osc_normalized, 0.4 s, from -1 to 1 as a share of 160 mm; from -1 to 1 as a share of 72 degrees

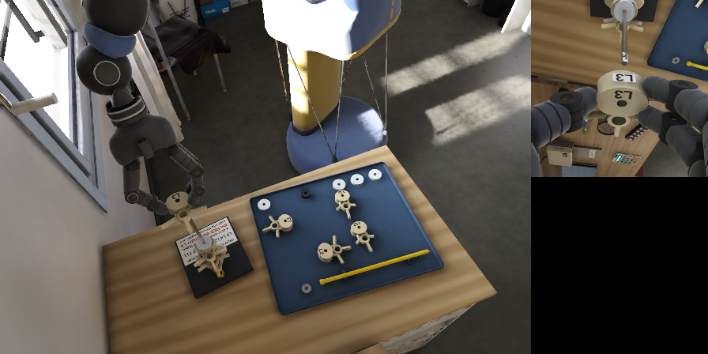R 319 -1041 371, 33 -12 -94, 35 94 0, 37, tips 0 -30 176, 15 29 178, -15 28 178. Base. Camera 742 -1153 935, -46 37 -81, 74 67 -11

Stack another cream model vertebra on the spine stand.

[-0.065, 0.026, -0.121, 0.005, -0.009, 0.019, 0.71, 0.000, 0.000, 0.000, 0.000, 0.000, 0.000, 0.000, 0.000, 0.000, 0.000, 0.000, 0.000]
